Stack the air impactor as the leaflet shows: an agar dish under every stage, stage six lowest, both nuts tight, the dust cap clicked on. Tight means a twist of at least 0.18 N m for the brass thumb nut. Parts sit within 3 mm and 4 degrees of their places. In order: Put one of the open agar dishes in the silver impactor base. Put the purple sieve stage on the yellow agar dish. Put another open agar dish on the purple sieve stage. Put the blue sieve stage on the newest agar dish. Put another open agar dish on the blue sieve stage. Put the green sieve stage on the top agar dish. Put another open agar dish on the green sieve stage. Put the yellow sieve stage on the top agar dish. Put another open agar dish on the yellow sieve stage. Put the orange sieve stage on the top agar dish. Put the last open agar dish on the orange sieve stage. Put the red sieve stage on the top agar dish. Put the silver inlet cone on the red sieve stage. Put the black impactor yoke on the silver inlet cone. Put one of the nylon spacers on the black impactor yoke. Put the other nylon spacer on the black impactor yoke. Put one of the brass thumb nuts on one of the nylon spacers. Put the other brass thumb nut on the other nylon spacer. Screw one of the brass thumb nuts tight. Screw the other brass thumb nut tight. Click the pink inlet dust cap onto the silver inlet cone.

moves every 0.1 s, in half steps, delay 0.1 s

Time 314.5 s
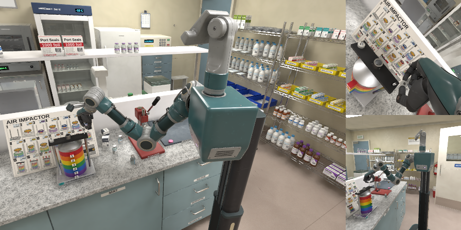C527 R394632463500600500425500566006t517531607i518560608m506543570r490540563l479540556e473640457

hold
hold
hold
hold
R504498499
R507498498
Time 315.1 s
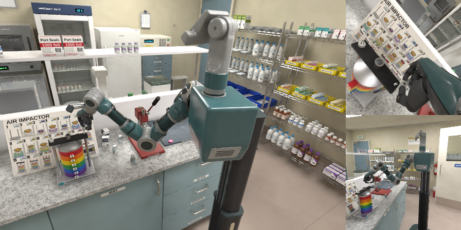C527 R394633463500600500425500566006t517531607i518560608m506543570r490540563l479540556e473640456

hold
hold
hold
R496500493
R490504487
R491508486
